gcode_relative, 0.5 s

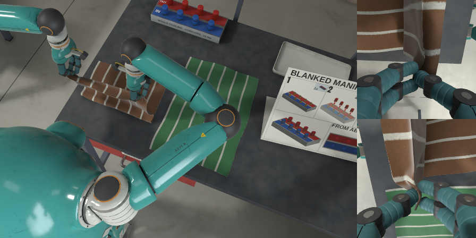R 388 -126 183, 0 0 -100, 100 0 0, 0, tips 0 -5 145, 12 10 147, -12 10 146. L 385 124 179, -1 0 -100, -100 0 1, 0, tips 0 5 145, 12 -6 147, -12 -4 144. Base. Camera -73 -405 1119, 41 12 -90, 37 -93 4

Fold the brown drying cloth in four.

T1 G91 G1 X-24.1 Y0.3 Z-14.9 A0.0 B-0.3 C0.0 S0.0
T2 G91 G1 X-24.5 Y0.1 Z-14.1
